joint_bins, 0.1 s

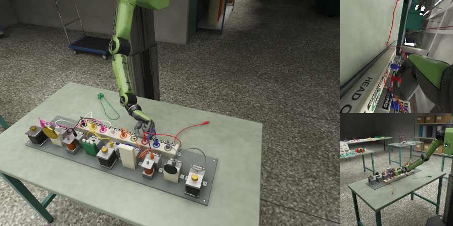R joints 8 33 38 22 -35, 505 -566 74, 52 -74 -43, 84 54 10, 2, tips 17 34 106, 18 57 109, 7 45 62, -10 43 56. Torso joints 876. Base. Camera 1018 -974 796, -49 57 -66, 76 65 -1

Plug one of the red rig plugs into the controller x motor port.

128 128 128 128 128 0 128 128 128 128 128 128 128 128 128 128 128 128 128 128 128 128
